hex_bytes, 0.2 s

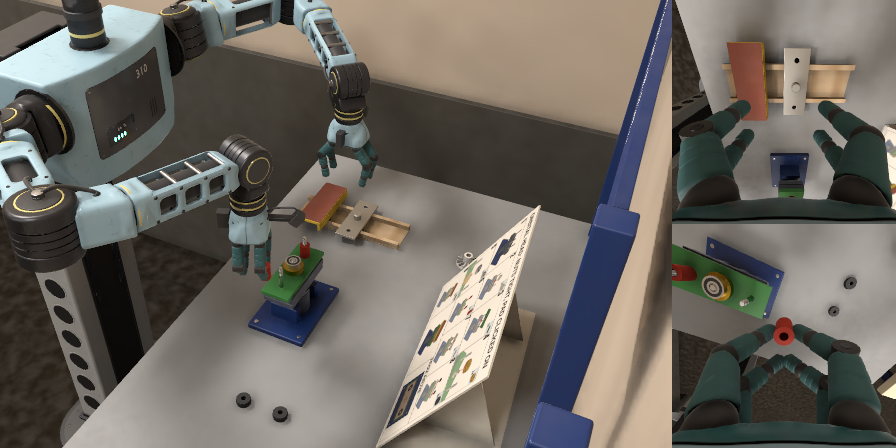R -133 832 903, 0 100 0, -5 0 -100, 13, tips 19 -15 131, 19 15 131, -19 6 128, -19 -6 128. L 36 885 1271, 0 100 -1, 90 -1 -43, 70, tips 19 43 131, 19 -43 131, -19 -43 131, -19 43 131. Base. Camera 1035, 1 63 78, 100 -1 0

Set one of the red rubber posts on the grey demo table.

7BE8D8A1780F814ABAFF68008008008008008008008008008008008008008008008008008005F9800800800800800800800800800800800800800800800
